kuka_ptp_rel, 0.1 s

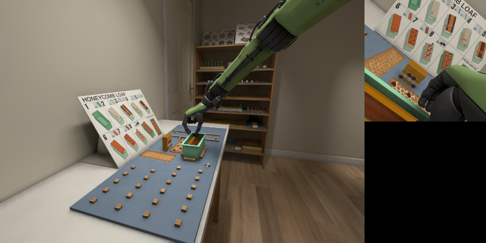R joints -50 75 43 26 96, 187 -768 92, 1 -6 -100, 87 -50 4, 21, tips 15 29 125, 23 65 126, 7 64 125, -10 40 65. Torso joints 811. Base. Camera 396 -44 330, -21 -95 -25, -98 22 -1

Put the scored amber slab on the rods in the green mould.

PTP_REL {A1 0.09, A2 -0.09, A3 0.05, A4 -0.10, A5 -0.12}
GRIP(20.9)
SET_torso({t1 6.9})
